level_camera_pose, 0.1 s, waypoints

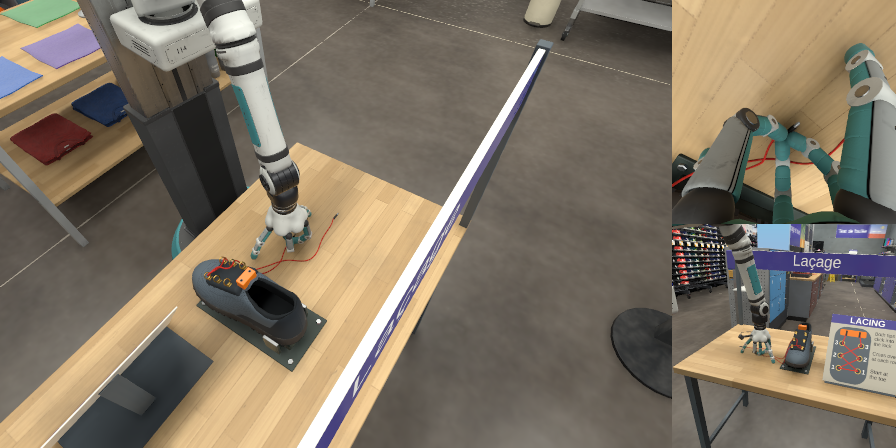R -123 838 579, 0 100 0, 72 0 -70, 1, tips 0 -7 134, 97 -32 140, 6 8 136, -6 5 134, -98 -32 140. Base. Camera 849, 0 80 61, 100 0 0
R469710395500600500572500430001t500500500i500500500m500500500r500500500l500500500 B500500500

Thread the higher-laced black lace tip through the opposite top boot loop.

R469711395500600500572500430001t500496497i509497494m501501496r499504498l491497493
